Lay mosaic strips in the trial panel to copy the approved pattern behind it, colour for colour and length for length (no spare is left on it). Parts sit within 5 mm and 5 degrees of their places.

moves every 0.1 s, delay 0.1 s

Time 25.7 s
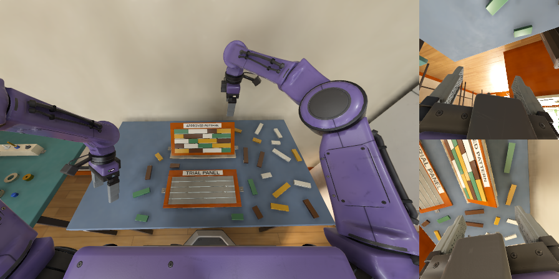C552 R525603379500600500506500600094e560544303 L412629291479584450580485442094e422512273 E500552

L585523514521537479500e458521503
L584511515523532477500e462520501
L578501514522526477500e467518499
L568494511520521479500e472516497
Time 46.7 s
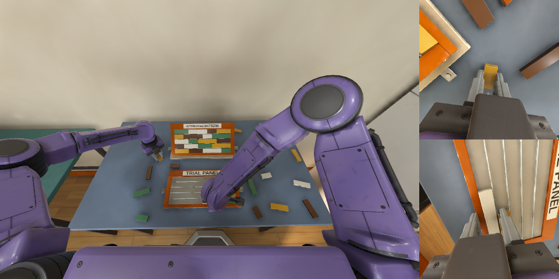C552 R506662292500599515499485599040e553540301 L432665351500600500425500433022e390570290 E500552

R500485500 L501485500500499500500
R505481501500504500500 L503480496500497500500
R511481503499510501500e521486493 L507478492499494501500
R519484506498517502500e528488493 L512480485498491501500
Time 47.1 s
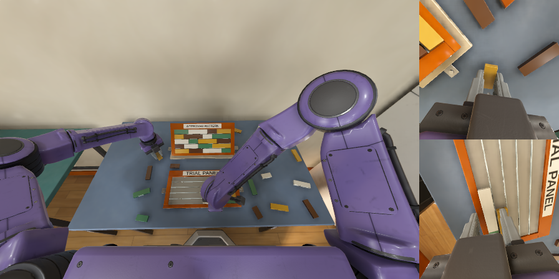C552 R507658293500599515501485599040e555538299 L433660350500600500426500432022e390569289 E500552

R525487509497522503500e533489493 L516482480498487500500
R529491511497525503500e533490493 L519485476497485500500
R530493511497526503500e532492493 L520488475497484500500
R530495511498526503500e531493493 L520491474497484501500
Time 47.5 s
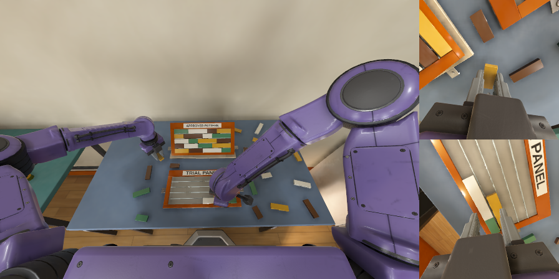C552 R514654295500599512524489597040e564533297 L437654345500600498436499423022e388564287 E500552

R530497511498526503500e530495493 L520494474497484501500
R531499511497527502500 L520496474497484501500
R531500511497527502500 L520498474496484501500
R531501511497527502500 L520500474496484501500
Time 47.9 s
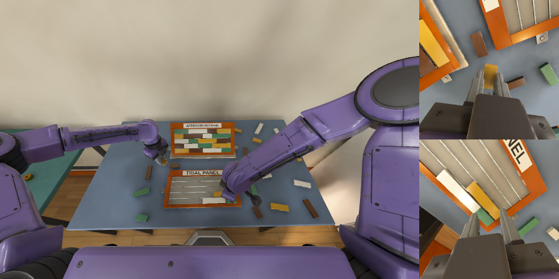C552 R523653299500600509550492586040e573531295 L443652337500600495450496413022e389561287 E500552

R530501511497527502500 L520501474497484501500
R530501511497526502500e525500492 L520502474497484501500
R530502511497527501500e525501492 L520502474497484501500
R530503511498527501500e524501492 L521503474497484501500
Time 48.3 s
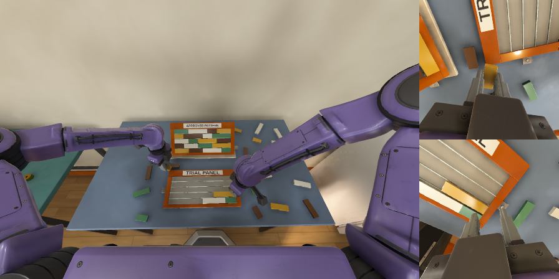C552 R533653302500600506572496569040e581530293 L450653329500600492466492406022e390559288 E500552

R531503511498527501500 L521503473497484501500
R531503511498527501500 L520504474497484502500
R531503511497526500500 L520504474497484502500
R529504510497525500500 L519504475497485502500
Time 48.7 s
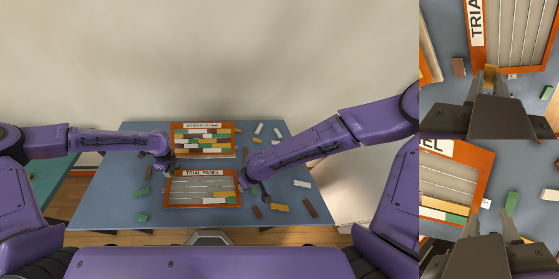C552 R542654305500600503589499545040e589531290 L456654321500599489483489402022e393557290 E500552

R527504510497524500500 L518504477497486502500
R522505508498520500500e514504496 L515504481498488501500e508499506
R517505506499516500500e511504497 L512504485498491501500
R511504504e507503499 L507503490
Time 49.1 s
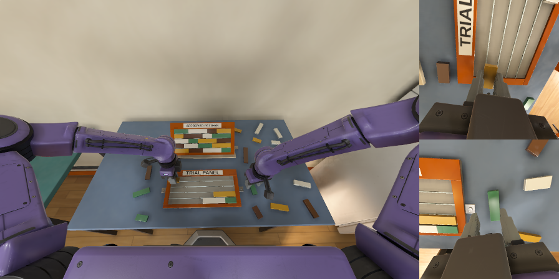C552 R550655308500600500598500522040e593531288 L461655314500599486497486401022e396555293 E500552

L503502495499497500500
L501501498
hold
hold
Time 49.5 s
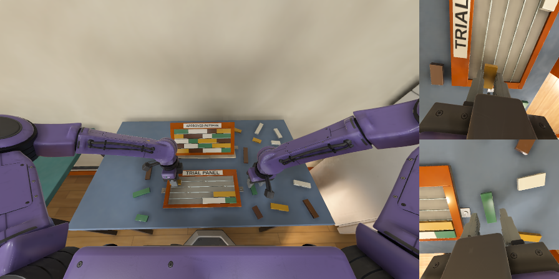C552 R552656309500600500599500516040e595532287 L463656312500599485501485401022e397556293 E500552

hold
R500506500 L500505500
R500512500 L499510500
R500517500 L499514500
R500518501 L499514501
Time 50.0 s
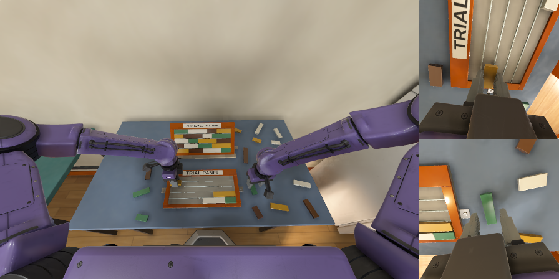C552 R552658309500600500599500516040e594533289 L462658312500599485501485401022e398556294 E500552

R500515500 L499511502
R500512500 L499507502
R500508500 L498504502
R500506500 L497502501
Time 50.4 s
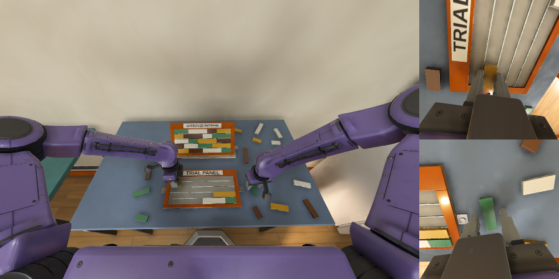C552 R552663309500600500599500516040e592536292 L462661312500599485501485401022e398558295 E500552

hold
hold
hold
R500500500
hold
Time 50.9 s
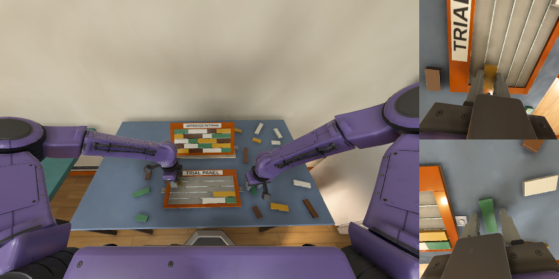C552 R552664309500600500599500516040e591536293 L462661313501599485501485401022e398558295 E500552

hold
R500500500500500500473 L499500501500500501518
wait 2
L500500500
R500496500 L500496500
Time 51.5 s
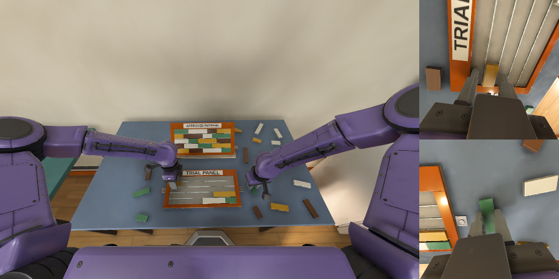C552 R552664309500600500599500516022e591536293 L462662313500599485501485401040e399558295 E500552

R500489500 L500489500
R497482499499498500500e509492489 L498484500501503499500
R492478498499494500500e508491489 L494482502501507499500
R484477496498488500500e505493492 L489484503502513498500
